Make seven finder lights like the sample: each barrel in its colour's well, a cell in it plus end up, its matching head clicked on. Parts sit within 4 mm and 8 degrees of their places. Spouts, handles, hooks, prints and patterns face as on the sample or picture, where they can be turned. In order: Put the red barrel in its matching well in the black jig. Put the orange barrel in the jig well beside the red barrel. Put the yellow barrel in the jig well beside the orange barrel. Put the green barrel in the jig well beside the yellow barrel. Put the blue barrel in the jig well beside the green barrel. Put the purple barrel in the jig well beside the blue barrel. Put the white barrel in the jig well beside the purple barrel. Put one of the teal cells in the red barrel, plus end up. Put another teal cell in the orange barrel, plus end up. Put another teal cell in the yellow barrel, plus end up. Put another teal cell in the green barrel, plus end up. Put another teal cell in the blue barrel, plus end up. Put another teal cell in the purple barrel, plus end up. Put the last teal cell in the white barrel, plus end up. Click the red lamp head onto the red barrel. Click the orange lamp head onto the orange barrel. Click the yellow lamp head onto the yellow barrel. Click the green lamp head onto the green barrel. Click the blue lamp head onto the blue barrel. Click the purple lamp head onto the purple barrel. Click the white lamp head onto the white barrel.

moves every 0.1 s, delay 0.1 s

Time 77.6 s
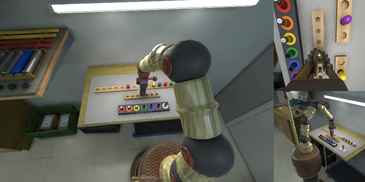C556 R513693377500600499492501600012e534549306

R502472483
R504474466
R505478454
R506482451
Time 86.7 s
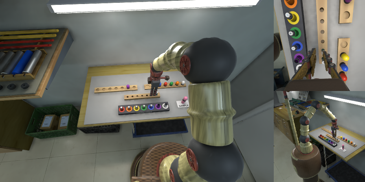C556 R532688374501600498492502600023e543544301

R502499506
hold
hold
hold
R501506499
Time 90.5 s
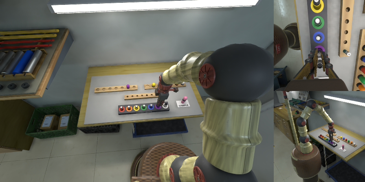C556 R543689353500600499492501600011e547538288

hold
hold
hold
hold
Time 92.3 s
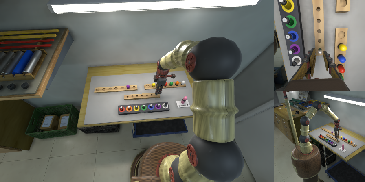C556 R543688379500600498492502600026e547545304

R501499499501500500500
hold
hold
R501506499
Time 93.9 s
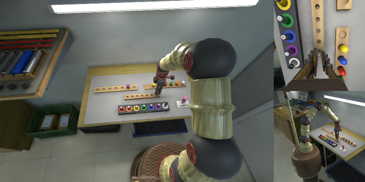C556 R543690380500600499492501600011e547547306

R517473468
R523478458
R525485454
R524492458
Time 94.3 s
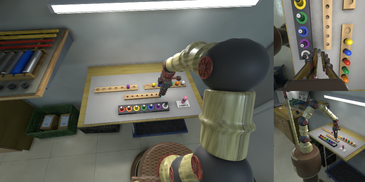C556 R548681370500600500492500600011e550539293

R520494465
R515496475
R509497483
R505498491
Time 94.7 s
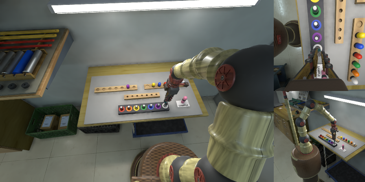C556 R556679355500600500492500600011e552535283

hold
hold
hold
R501499499
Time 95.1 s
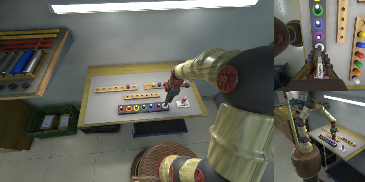C556 R557679354500600499492501600011e552535281

R501501499
R501507499
R501513499
R501520499
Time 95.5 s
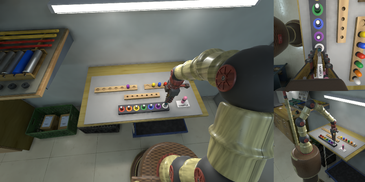C556 R557680354500600499492501600011e552535282

R501524499500500500512
R501521499
R501514499
R501506498
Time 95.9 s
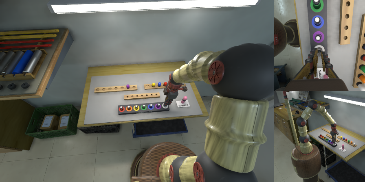C556 R557690354500600499492501600011e553539288

hold
hold
hold
hold
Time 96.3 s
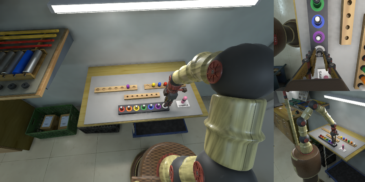C556 R557691354500600499492501600023e553539290

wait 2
R500488499
R501480502501500500517
R504482520
R506493537
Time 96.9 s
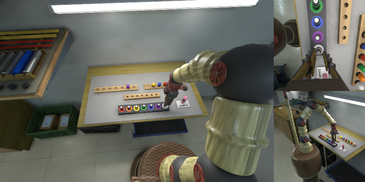C556 R557687355500600500492500600023e553538287

R508501552
R508503554
R508503551
R508502549
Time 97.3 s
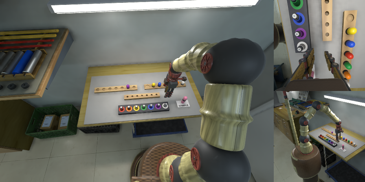C556 R560687375500600499492501600040e554543299

R508502549501500500500
R508503548
R507502544
R506502536
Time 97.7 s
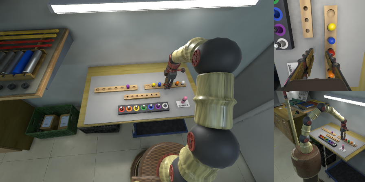C556 R562688393500600499492501600040e556551313

R504500526
R503500515
R502499507
hold
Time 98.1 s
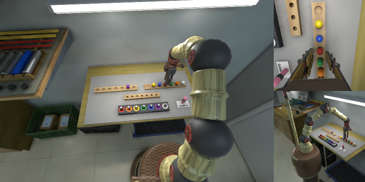C556 R564690405500600499492501600040e557557320

hold
hold
R500508499
R500518499
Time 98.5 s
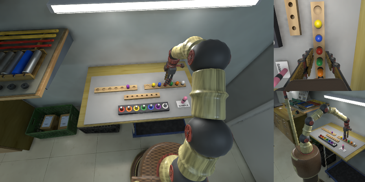C556 R564690405500600499492501600040e557558321

R500523499
R501518500500500500460
R501511499
R501505498
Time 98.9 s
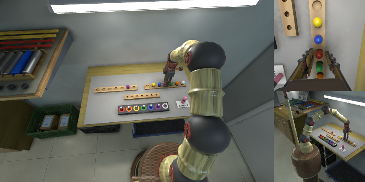C556 R564698405500600499492501600040e557562324

hold
hold
hold
hold
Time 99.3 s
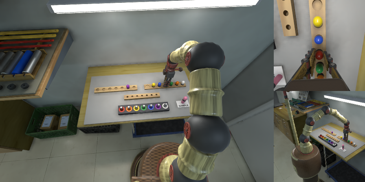C556 R564700405500600499492501600026e557562325

hold
hold
R500487498
R498475497
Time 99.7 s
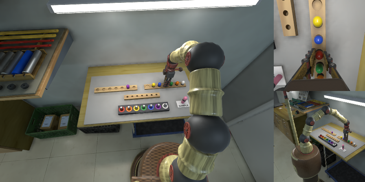C556 R564700405500600499492501600025e557563324

R490461493
R480459485
R468467478
R458482472
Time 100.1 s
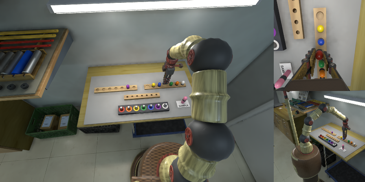C556 R560687402500600500492500600025e554555317

R453494469
R453498469
R454499467
R454498467
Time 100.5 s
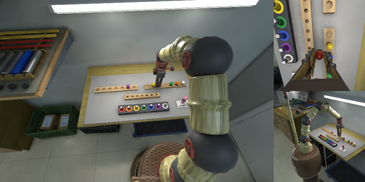C556 R540683390501600499492501600025e547548309

R454497468
R453498468
R453499468
R453498468
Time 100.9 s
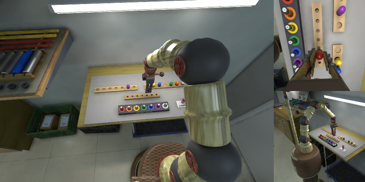C556 R521683377501600500492501600025e539544301

R454498468
R454498468
R454499468
R453498468
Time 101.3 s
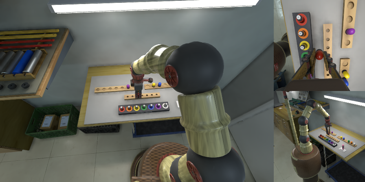C556 R502683365501600500492501600025e532542294

R453498468
R454498469
R459498472
R466500476
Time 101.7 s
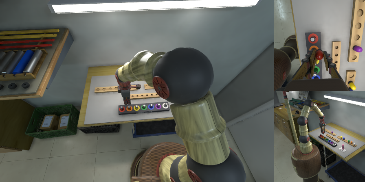C556 R484683353501600500492501600025e525541289

R477501483
R486502490
R494501496
hold
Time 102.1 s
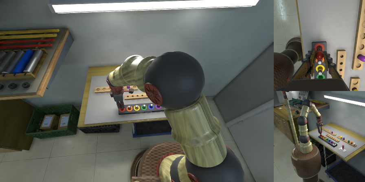C556 R475684347501600499492501600025e521541287

hold
hold
R501503499
R501509499
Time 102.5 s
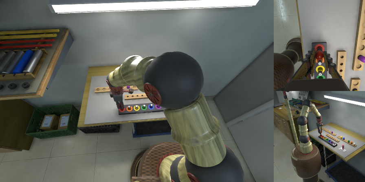C556 R474684347501600499492501600025e520542287

R501513499
R501513499
R501514499
R502515498
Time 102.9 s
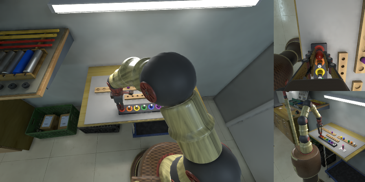C556 R474688347501600499492501600025e519544289

R502516498
hold
hold
hold
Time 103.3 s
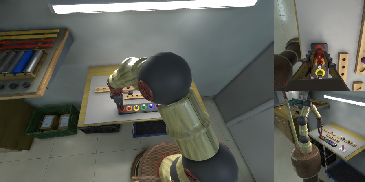C556 R473690348501600499492501600025e516545292

R502505498501500501513
R502500498
R502499498
hold
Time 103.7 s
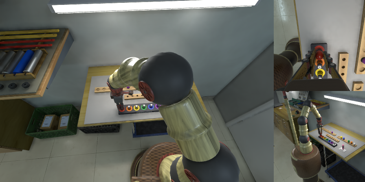C556 R474689348501600499492501600026e518544291

hold
hold
R501499498500500500500
hold
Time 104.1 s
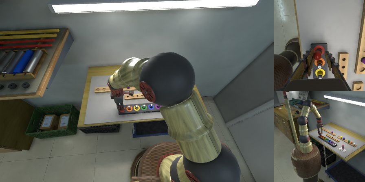C556 R474690347500600499492501600038e518544290

R501498499
hold
hold
hold
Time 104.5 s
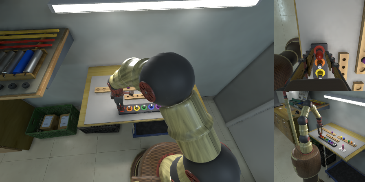C556 R475690347500600499492501600038e518544290

R501486499
R502473500
R508458503
R517454506
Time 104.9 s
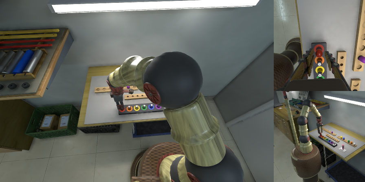C556 R475685347500600499492501600038e520542287

R531464515
R543482522
R551499526
R552505528
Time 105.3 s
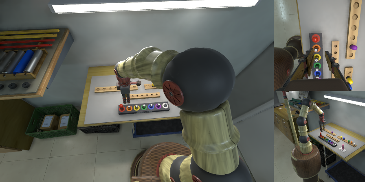C556 R487672354500600499492501600038e528537284

R553508526
R552508526
R553508525
R553508526
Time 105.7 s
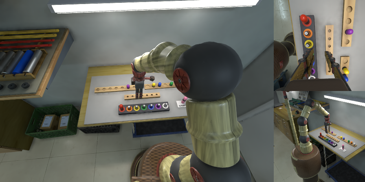C556 R508675365499600498492502600038e535538288

R553508526
R553508526
R553508526
R553508526
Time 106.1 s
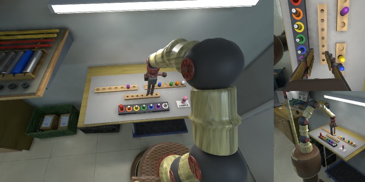C556 R528679375499600498492502600038e541541296

R552508526
R552508526
R553508527
R553508526
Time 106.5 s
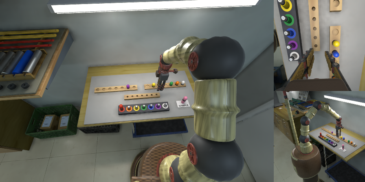C556 R548682386499600498492502600038e549545304

R553508526
R552508526
R552508526501500499500
R552508525
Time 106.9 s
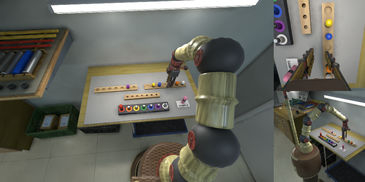C556 R566685395499600498491502600038e558552313

R547507523
R540506519
R529504514
R519502508
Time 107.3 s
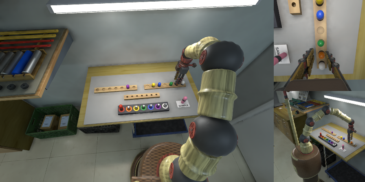C556 R586689405499600499491501600038e566559320

R508500504
hold
hold
hold
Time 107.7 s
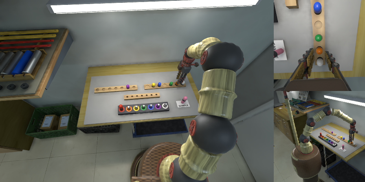C556 R589690407500600499491501600038e569561322

hold
hold
R499499498
hold
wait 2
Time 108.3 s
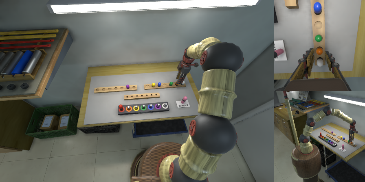C556 R589690407500600499491501600038e569561322

R500508500
R500518500
R500523499
R500518499501500500462
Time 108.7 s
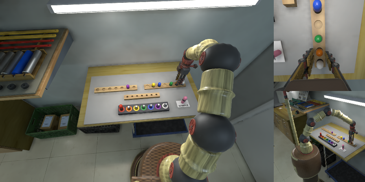C556 R589695407500600499491501600038e569563324

R500511498
R499505498
hold
hold
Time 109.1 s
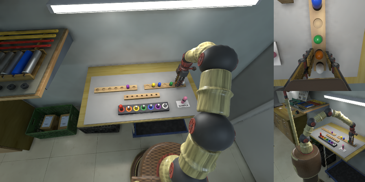C556 R589699407500600500491500600037e569566325

R500498499
hold
hold
hold
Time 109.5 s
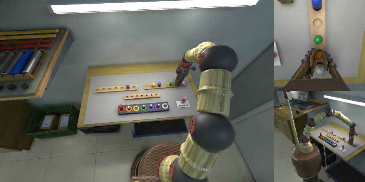C556 R589700407500600500491500600026e569566326

hold
R500485499
R497471497
R487458492
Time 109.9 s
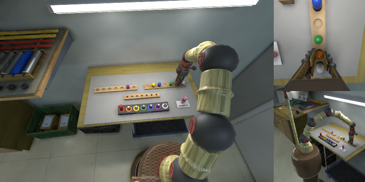C556 R589697407500600500491500600025e569565325

R474459483
R460470476
R451486471
R447497468
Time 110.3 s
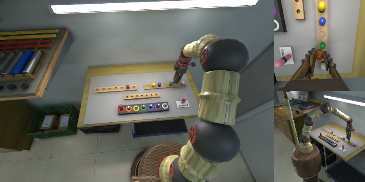C556 R578683401500600500492500600025e563554316

R447498468
R447499468
R447498468
R447498468
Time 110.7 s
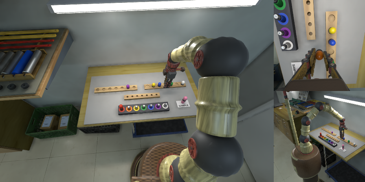C556 R557683388501600500492500600025e554547307

R448498468
R448498468
R448499468
R448498468
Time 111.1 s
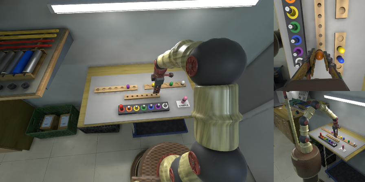C556 R535683376501600500492500600025e545543299

R448498468
R448498468
R447499468
R447499468
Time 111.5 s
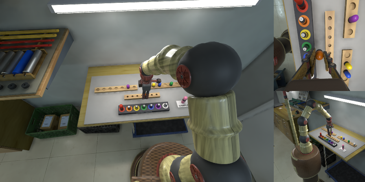C556 R514682363501600500492500600025e537540292

R448498469
R453499471
R460500475
R471502482499500501500
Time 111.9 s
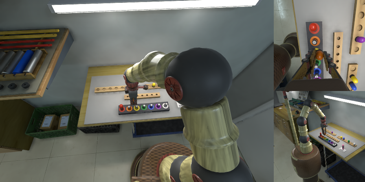C556 R495682352501600500492500600025e530539286

R482502489
R492501495
hold
hold
